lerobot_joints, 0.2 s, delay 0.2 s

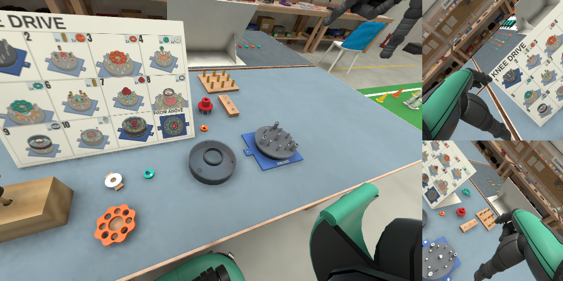R joints 135 102 -67 110 110 -94 -5, 380 -434 1113, 16 5 -99, 93 34 16, 72, tips 15 -12 123, 16 106 124, 6 43 75, -10 40 66, -21 39 60. L joints 125 70 -68 108 92 -81 21, 531 257 1113, 17 -6 -98, -92 34 -18, 96, tips 15 12 123, 21 -106 124, 4 -106 125, -13 -107 122, -28 -104 102. Torso joints 136. Base. Head -26 35. Camera 196 -38 1166, 55 -36 -75, -42 -90 12
{"right_j1.pos": 134.6, "right_j2.pos": 102.4, "right_j3.pos": -66.9, "right_j4.pos": 109.9, "right_j5.pos": 109.7, "right_j6.pos": -93.6, "right_j7.pos": -4.9, "right_grip.pos": 75, "right_thumb_x.pos": 15.1, "right_thumb_y.pos": -12.3, "right_thumb_z.pos": 123.0, "right_index_x.pos": 15.5, "right_index_y.pos": 105.5, "right_index_z.pos": 123.8, "right_middle_x.pos": 6.2, "right_middle_y.pos": 43.5, "right_middle_z.pos": 74.8, "right_ring_x.pos": -10.1, "right_ring_y.pos": 39.8, "right_ring_z.pos": 66.3, "right_little_x.pos": -21.1, "right_little_y.pos": 38.7, "right_little_z.pos": 59.9, "left_j1.pos": 124.9, "left_j2.pos": 70.1, "left_j3.pos": -68.2, "left_j4.pos": 107.7, "left_j5.pos": 92.5, "left_j6.pos": -81.0, "left_j7.pos": 20.9, "left_grip.pos": 100, "left_thumb_x.pos": 15.1, "left_thumb_y.pos": 12.0, "left_thumb_z.pos": 123.1, "left_index_x.pos": 21.1, "left_index_y.pos": -105.7, "left_index_z.pos": 124.2, "left_middle_x.pos": 4.0, "left_middle_y.pos": -106.2, "left_middle_z.pos": 125.3, "left_ring_x.pos": -12.5, "left_ring_y.pos": -106.9, "left_ring_z.pos": 121.6, "left_little_x.pos": -28.1, "left_little_y.pos": -104.4, "left_little_z.pos": 102.2, "t1.pos": 135.9, "forward.pos": 0.0, "left.pos": 0.0, "turn_left.pos": 0.0, "pan.pos": -26.1, "tilt.pos": 35.0}

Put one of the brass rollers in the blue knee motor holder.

{"right_j1.pos": 134.8, "right_j2.pos": 102.3, "right_j3.pos": -66.6, "right_j4.pos": 110.3, "right_j5.pos": 109.8, "right_j6.pos": -93.8, "right_j7.pos": -4.5, "right_grip.pos": 74, "right_thumb_x.pos": 14.9, "right_thumb_y.pos": -12.0, "right_thumb_z.pos": 123.1, "right_index_x.pos": 15.7, "right_index_y.pos": 105.7, "right_index_z.pos": 124.2, "right_middle_x.pos": 6.3, "right_middle_y.pos": 43.5, "right_middle_z.pos": 74.7, "right_ring_x.pos": -10.1, "right_ring_y.pos": 39.6, "right_ring_z.pos": 66.0, "right_little_x.pos": -20.7, "right_little_y.pos": 39.3, "right_little_z.pos": 60.3, "left_j1.pos": 124.9, "left_j2.pos": 70.6, "left_j3.pos": -68.1, "left_j4.pos": 108.0, "left_j5.pos": 92.7, "left_j6.pos": -81.0, "left_j7.pos": 20.7, "left_grip.pos": 100, "left_thumb_x.pos": 15.0, "left_thumb_y.pos": 12.0, "left_thumb_z.pos": 123.1, "left_index_x.pos": 21.1, "left_index_y.pos": -105.7, "left_index_z.pos": 124.2, "left_middle_x.pos": 3.9, "left_middle_y.pos": -106.2, "left_middle_z.pos": 125.3, "left_ring_x.pos": -12.6, "left_ring_y.pos": -106.9, "left_ring_z.pos": 121.5, "left_little_x.pos": -28.1, "left_little_y.pos": -104.4, "left_little_z.pos": 102.2, "t1.pos": 136.0, "forward.pos": 50.8, "left.pos": -44.8, "turn_left.pos": -5.1, "pan.pos": -26.1, "tilt.pos": 35.0}
